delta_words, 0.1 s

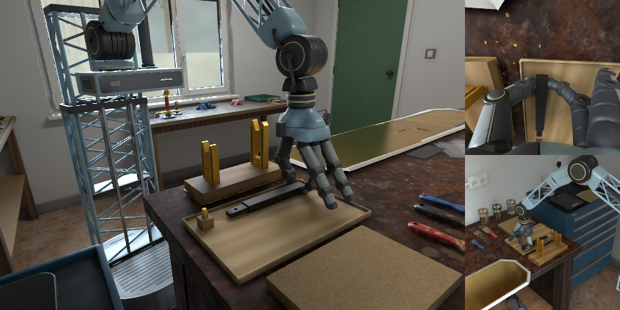R 144 274 598, 1 100 -2, 54 -2 -84, 17, tips 0 -23 175, 30 109 170, 0 18 178, -30 114 166. Camera 1203, -1 32 95, 100 4 0

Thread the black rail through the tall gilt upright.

R down 1 near 1 tipaway 0 close 14t500521492i500499500m500469484r500492505
